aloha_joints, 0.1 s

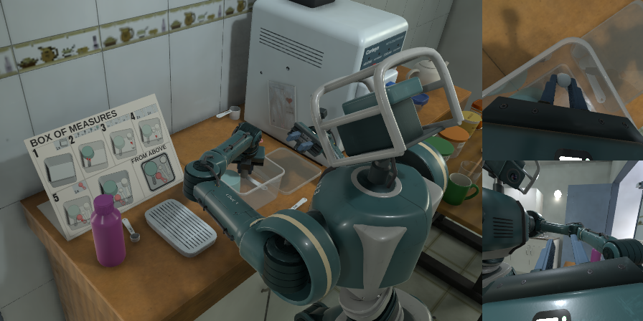R joints 16 21 4 107 -42 88 -74, 357 -149 255, -25 90 37, 94 14 30, 32. L joints 87 -4 -97 66 79 -62 -153, 539 -138 51, 28 -27 -92, -71 -70 -1, 23. Torso joints 327. Base. Camera -286 709 956, 57 -57 -59, -67 -74 6
[1.515, -0.062, -1.697, 1.148, 1.378, -1.078, -2.666, 0.21, 0.275, 0.370, 0.065, 1.871, -0.736, 1.532, -1.289, 0.29, 0.327, 0.000, 0.000, 0.000]

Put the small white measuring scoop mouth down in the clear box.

[1.492, -0.064, -1.708, 1.138, 1.362, -1.060, -2.667, 0.14, 0.274, 0.370, 0.065, 1.871, -0.736, 1.532, -1.290, 0.29, 0.327, 0.000, 0.000, 0.000]
